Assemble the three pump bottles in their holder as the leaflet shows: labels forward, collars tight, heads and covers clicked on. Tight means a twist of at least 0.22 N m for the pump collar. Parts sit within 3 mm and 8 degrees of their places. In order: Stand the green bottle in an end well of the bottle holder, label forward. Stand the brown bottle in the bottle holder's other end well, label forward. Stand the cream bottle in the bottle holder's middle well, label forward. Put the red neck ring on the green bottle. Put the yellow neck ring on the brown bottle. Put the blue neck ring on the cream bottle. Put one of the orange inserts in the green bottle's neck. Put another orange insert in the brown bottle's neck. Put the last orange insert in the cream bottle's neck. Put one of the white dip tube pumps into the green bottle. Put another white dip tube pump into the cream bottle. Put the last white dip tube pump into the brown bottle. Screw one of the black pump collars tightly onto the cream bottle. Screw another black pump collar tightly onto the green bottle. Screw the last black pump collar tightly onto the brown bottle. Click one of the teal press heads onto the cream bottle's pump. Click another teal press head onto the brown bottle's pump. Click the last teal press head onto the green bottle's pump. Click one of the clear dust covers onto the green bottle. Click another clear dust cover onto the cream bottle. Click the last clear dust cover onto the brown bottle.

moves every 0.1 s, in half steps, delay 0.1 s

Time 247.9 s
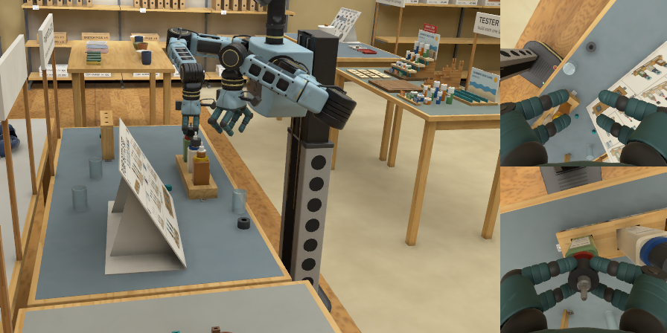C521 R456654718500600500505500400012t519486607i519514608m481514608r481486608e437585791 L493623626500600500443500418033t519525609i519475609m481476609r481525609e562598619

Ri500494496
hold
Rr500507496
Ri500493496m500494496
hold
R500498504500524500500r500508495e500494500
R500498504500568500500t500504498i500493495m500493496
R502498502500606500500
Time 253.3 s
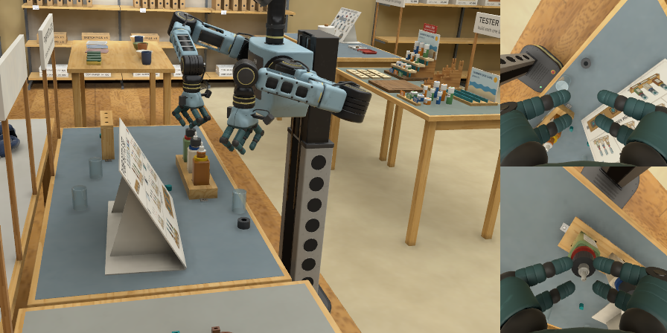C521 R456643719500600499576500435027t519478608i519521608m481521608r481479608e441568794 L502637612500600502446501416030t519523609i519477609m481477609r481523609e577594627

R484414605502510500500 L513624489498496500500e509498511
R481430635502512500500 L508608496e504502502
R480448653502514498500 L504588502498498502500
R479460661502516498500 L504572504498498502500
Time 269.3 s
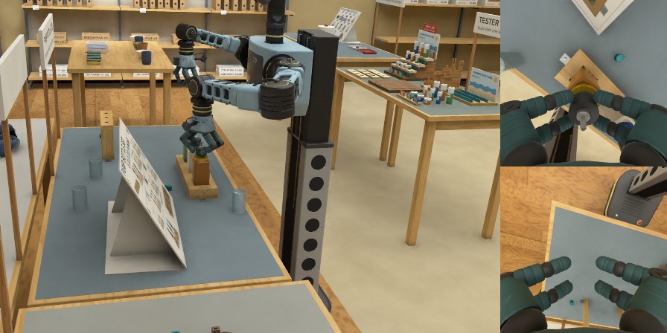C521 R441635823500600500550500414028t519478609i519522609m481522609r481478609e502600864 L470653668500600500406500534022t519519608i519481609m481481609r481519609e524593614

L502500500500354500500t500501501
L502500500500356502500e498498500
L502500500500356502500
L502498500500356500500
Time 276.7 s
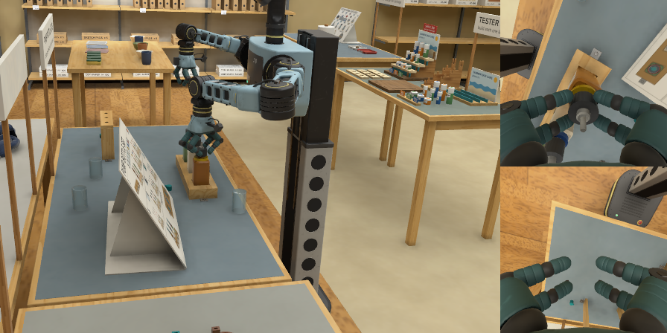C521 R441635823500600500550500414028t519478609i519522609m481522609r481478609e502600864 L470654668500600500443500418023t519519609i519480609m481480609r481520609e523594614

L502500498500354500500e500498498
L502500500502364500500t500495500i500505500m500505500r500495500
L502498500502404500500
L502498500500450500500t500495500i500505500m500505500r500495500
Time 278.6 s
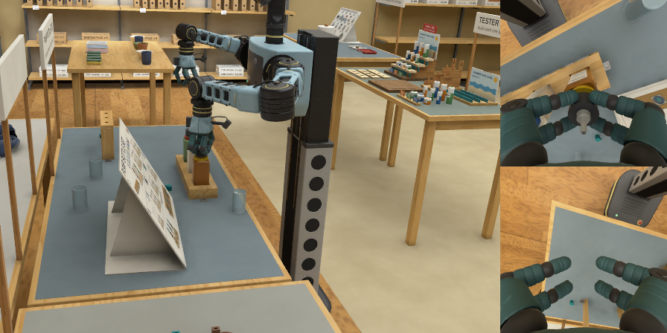C521 R441635822500600500550500414028t519478609i519522609m481522609r481478609e502600864 L470654668500600500461500408011t519514608i519486608m481486608r481514608e523593614

L502500498498644500500
L502500500498646500500
L502500500500646500500
L502500500500646500500e500494498
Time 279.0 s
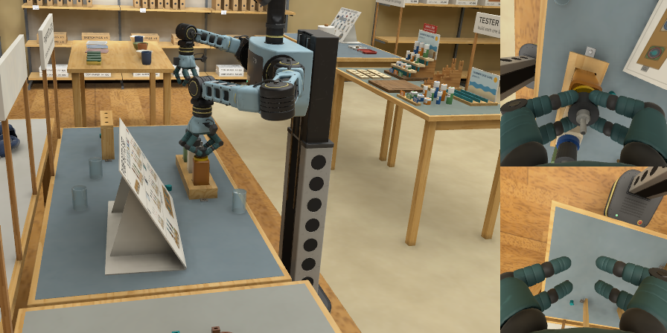C521 R441635823500600500550500414028t519478609i519522609m481522609r481478609e502601864 L470654668500600500404500471011t519514608i519486608m481486608r481514608e523594614

L502498498500644500500
L502498500498644500500
L502498500498644500500
L502500500500646500500
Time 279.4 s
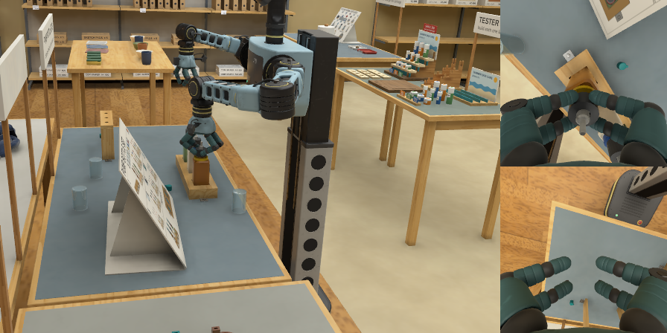C521 R441635823500600500550500414028t519478609i519522609m481522609r481478609e502600864 L470654668500600500416500554011t519514608i519486608m481486608r481514608e523593614

L502500498500646500500
L502500498500646500500e502498498
L502500498500644500500
L502500500500644500500
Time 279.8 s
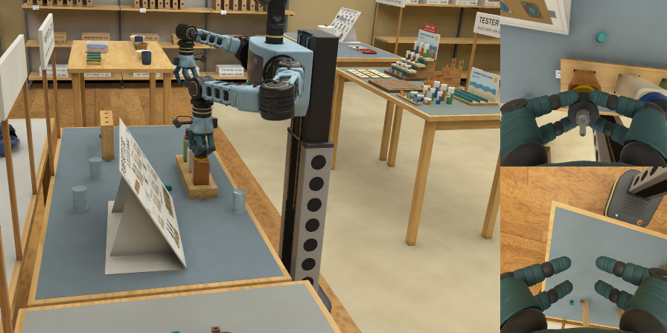C521 R441635823500600500550500414028t519478609i519522609m481522609r481478609e502601864 L470654668500600500488500599011t519513608i519486608m481486608r481514608e523593614

L502500500500644500500
L502500500500646500500e498494498
L502500498498646500500
L502500498498642500500
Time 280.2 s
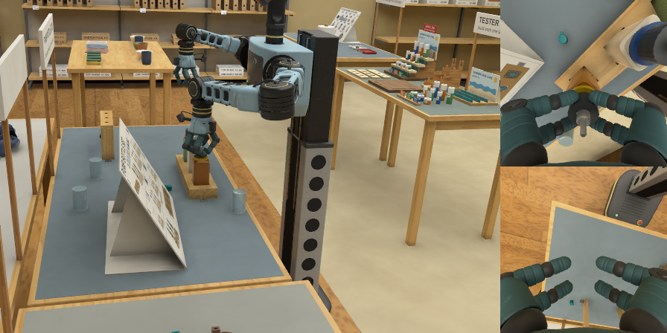C521 R441635823500600500550500414028t519478609i519522609m481522609r481478609e502600864 L470655668500600500568500573011t519513608i519486608m481486608r481514608e523593614

L502500500500622500500
L502500500500600500500
L502498500500584500500
L502498500500572500500t500495498i500508495m500508495r500493495
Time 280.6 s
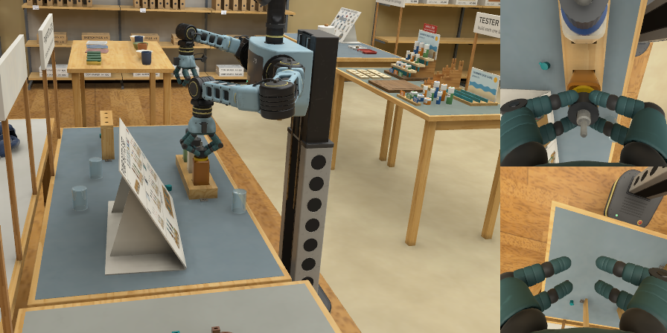C521 R441635823500600500550500414028t519478609i519522609m481522609r481478609e502600864 L470655668500600500599500511011t519513608i519486608m481486608r481514608e523593614

L502498500500550500500t500497498i500506496m500506496r500494496
Lt500496498i500507495m500508495r500493495
Lt500495497i500509494m500509494r500492494
Li500510493r500490493
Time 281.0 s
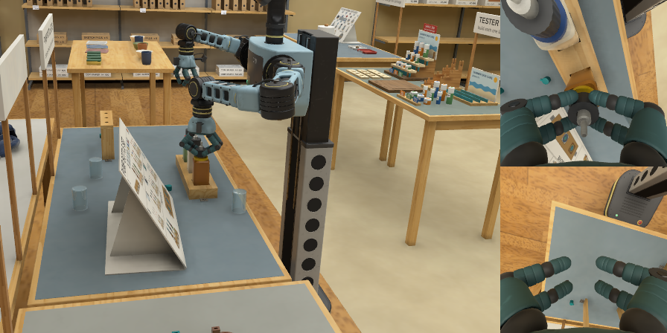C521 R441635822500600500550500414028t519478609i519522609m481522609r481478609e502600864 L470655668500600500599500484011t519513608i519486608m481486608r481514608e523593614

hold
hold
L502500498500520500500
L502500498500534500500
L502500500500532500500
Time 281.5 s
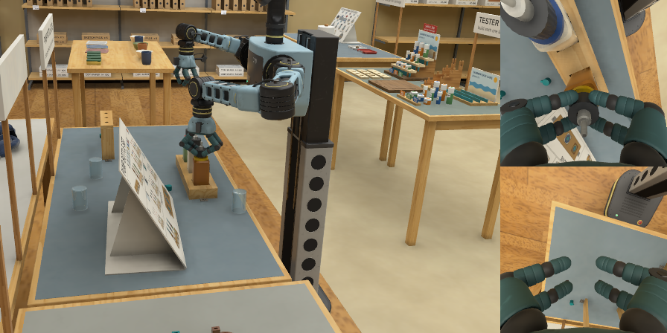C521 R441635823500600500550500414028t519478609i519522609m481522609r481478609e502600864 L470655668500600500597500476011t519513608i519486608m481486608r481514608e523593614

hold
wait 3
Lt500497498i500505497m500505497r500495497
Lt500499500i500499500m500500501r500500501
Lt500502500i500498500m500498500r500502500
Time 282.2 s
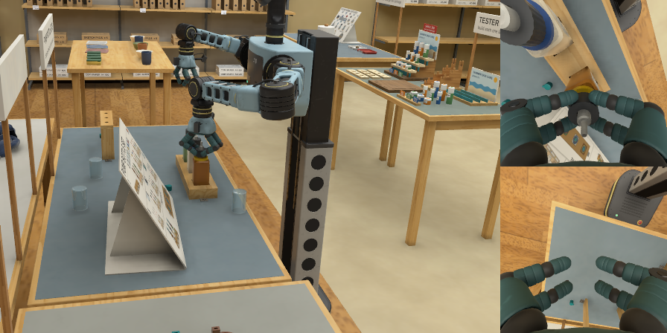C521 R441635823500600500550500414028t519478609i519522609m481522609r481478609e502600864 L470655668500600500595500470011t519513608i519486608m481486608r481514608e523593614

Lt500505500i500496500m500496500r500504500
L502500498t500508500i500494500m500492500r500507500
Lt500509500i500493500m500492500r500508500
Lt500506500i500495500r500504500
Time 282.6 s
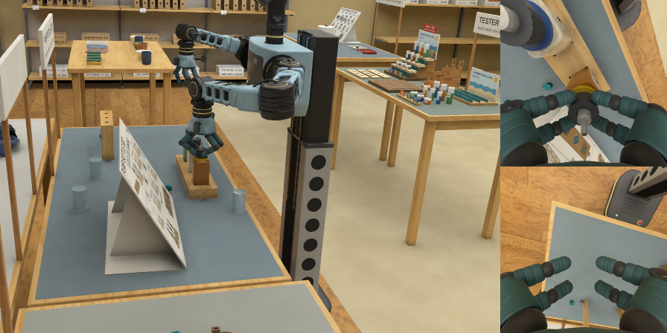C521 R441635823500600500550500414028t519478609i519522609m481522609r481478609e502600864 L470655668500600500595500469022t519519608i519481609m481481609r481519609e523593614

L502498500t500502500i500498500m500498500
L502490500
L502476500
L502456500
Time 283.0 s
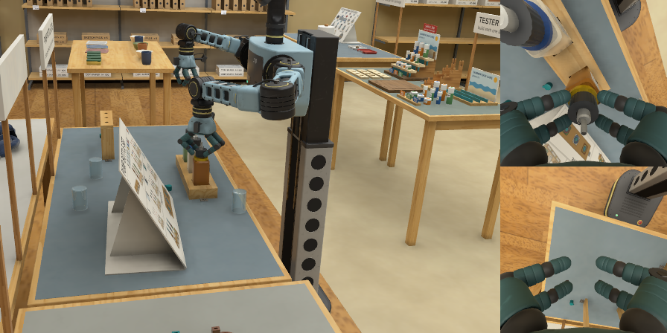C521 R441635823500600500550500414028t519478609i519522609m481522609r481478609e502600864 L470654668500600500595500468029t519523608i519477609m481477609r481522609e524593614

L502440500e500478502
L488438499500494500500e488474503
L464450498500482500500
L428478496500468500500
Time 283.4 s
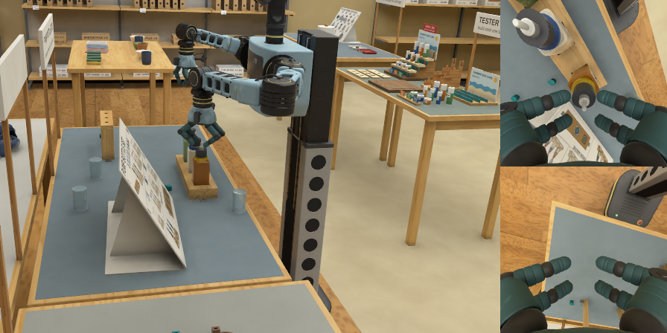C521 R441635823500600500550500414028t519478609i519522609m481522609r481478609e502600864 L468644668500600500595500470029t519523608i519478609m481478609r481522609e522589614

L390510494500456500500
L364536489500446500500
L349552484500436502500
L347558482500436504500e397514552
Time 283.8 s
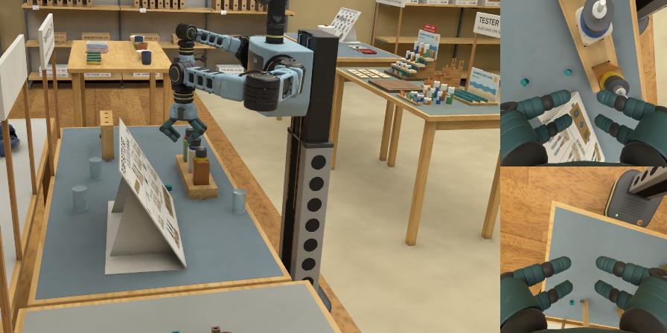C521 R441635822500600500550500414028t519478609i519522609m481522609r481478609e502600864 L449646666502600500600498497029t519523608i519478609m481478609r481522609e506590619

L351560484498450504500
L361556486498470504500
L377550485498490504500
L395542484
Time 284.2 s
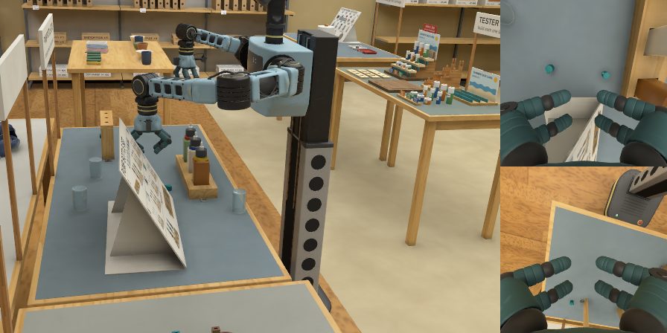C521 R441635823500600500550500414028t519478609i519522609m481522609r481478609e502600864 L423656664502600500597498524029t519523608i519478609m481478609r481522609e489593631

L415534479500500506500
L441534479500498506500
L467542484
L486544491
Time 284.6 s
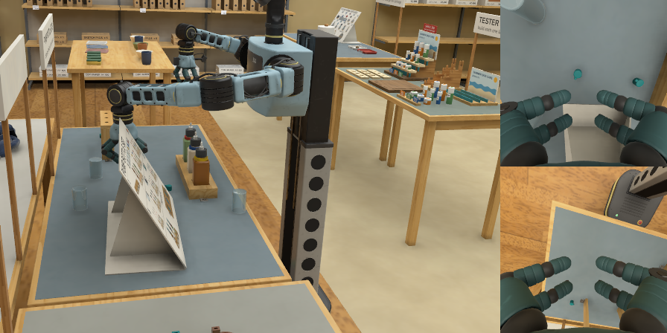C521 R441635823500600500550500414028t519478609i519522609m481522609r481478609e502601864 L409662661501600501597499525029t519523608i519478609m481478609r481522609e481597639

L498538496
L502524498
L502512498
L502504498
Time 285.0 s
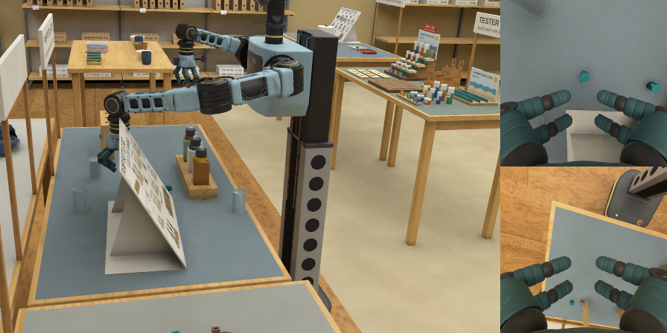C521 R441635823500600500550500414028t519478609i519522609m481522609r481478609e502601864 L408668660500600500597500525029t519523608i519478609m481478609r481522609e481599640

hold
hold
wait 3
L502510498
L502526498500502500500
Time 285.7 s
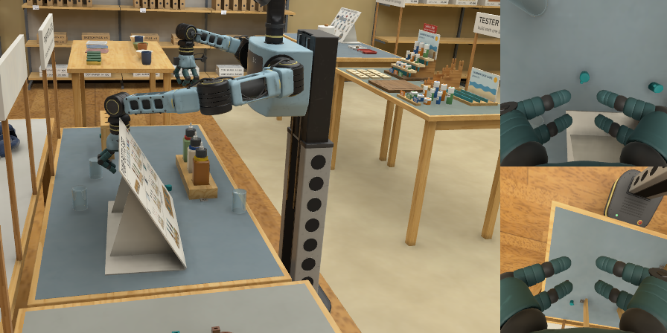C521 R441635823500600500550500414028t519478609i519522609m481522609r481478609e502601864 L408669660500600500597500525029t519523608i519478609m481478609r481522609e481599640

L502550500500506500500
L504568500500510500500
L504572500
L504564500
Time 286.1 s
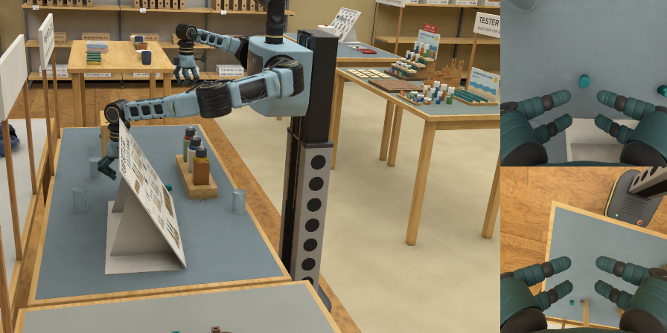C521 R441635823500600500550500414028t519478609i519522609m481522609r481478609e502601864 L408678660500600500598500521029t519523608i519478609m481478609r481522609e480604642

L502546500500502500500
L502530498
L502516500
hold
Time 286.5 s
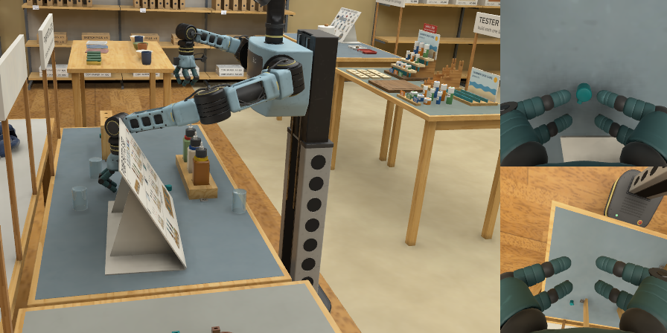C521 R441635823500600500550500414028t519478609i519522609m481522609r481478609e502601864 L408686660501600500598499520029t519523608i519478609m481478609r481522609e479607644

hold
Lt500495500i500506500m500506500r500495500
Lt500499500i500501500m500501500r500499500
Lt500498499i500504498m500504498r500496498
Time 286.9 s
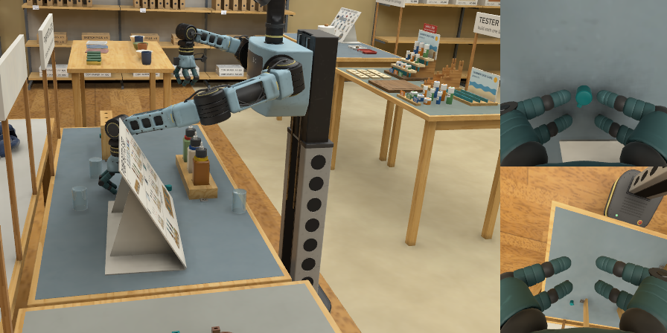C521 R441635823500600500550500414028t519478609i519522609m481522609r481478609e502601864 L408686660501600500598499520025t519521608i519480609m481480609r481520609e479607644

Lt500496500i500505500m500505500r500496500
Lt500496501i500504501m500504501r500496501
Lt500496501i500504501m500504501r500496501
Lt500496501i500504501m500504501r500496501
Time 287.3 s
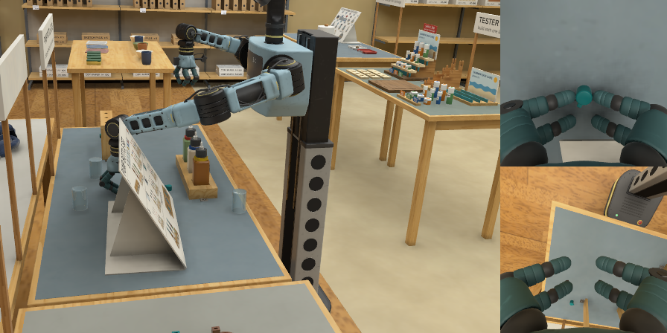C521 R441635823500600500550500414028t519478609i519522609m481522609r481478609e502601864 L408686660500600500598500520017t519517609i519484609m481484609r481517609e479607644

Lt500499499i500502499m500502499r500499499
Lt500498498i500505497m500504497r500496498
Lt500496496i500508494m500506495r500494495
Lt500495496i500508494m500506495
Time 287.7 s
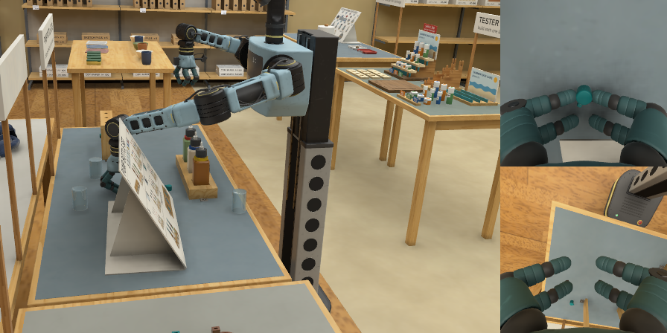C521 R441635823500600500550500414028t519478609i519522609m481522609r481478609e502601864 L408686660500600500598500520014t519516609i519485609m481487608r481513608e479607644

Lt500494497i500509495m500506497r500494497
hold
Lm500502500r500498500
hold
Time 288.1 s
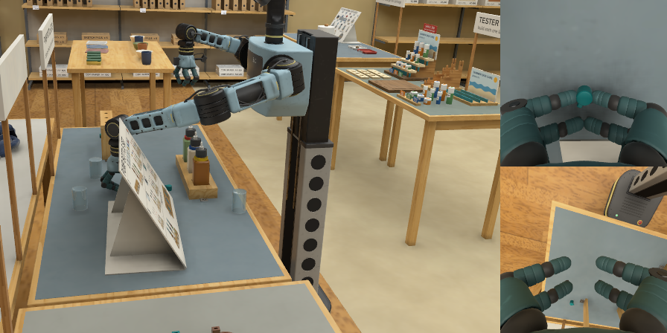C521 R441635823500600500550500414028t519478609i519522609m481522609r481478609e502601864 L408686660500600500598500520013t519515608i519486609m481493604r481508605e479607644

hold
L502488498
L506476500500498500500
L516458509500486502500i500508495m500500501
L531444522500470500500t500495498r500501500
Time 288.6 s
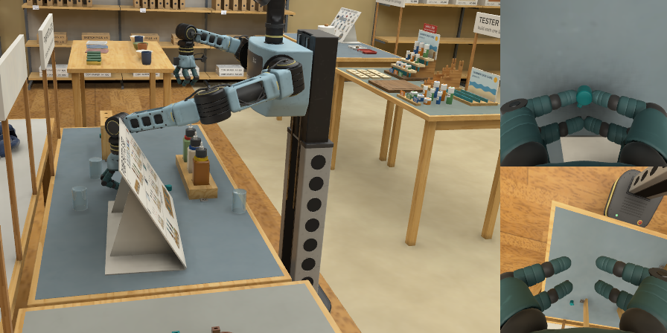C521 R441635823500600500550500414028t519478609i519522609m481522609r481478609e502601864 L409683661500600500598500522013t519515608i519486609m481493605r481508605e480606642

L554430539500444500500i500507495
L577422554500422500500
L599414564500404500500
L611406564502396500500i500507496m500499500e543450450
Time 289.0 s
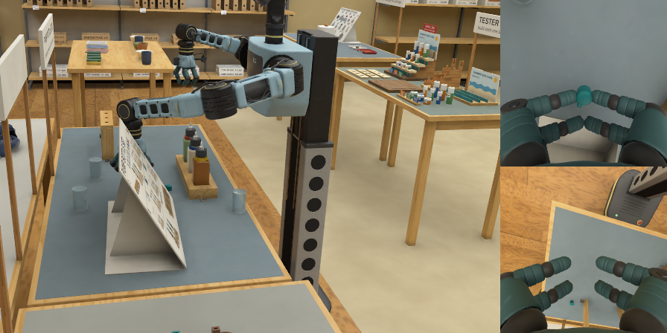C521 R441635823500600500550500414028t519478609i519522609m481522609r481478609e502601864 L420670669499600499581501559013t519515609i519486609m481493606r481509605e486599633

Re498498500 L615398562502392498500t500496498e543452454
Re498498500 L615392558502390498500r500500501e540454464
L615392558502388496500e536460472
L617398557502390496500e531460478
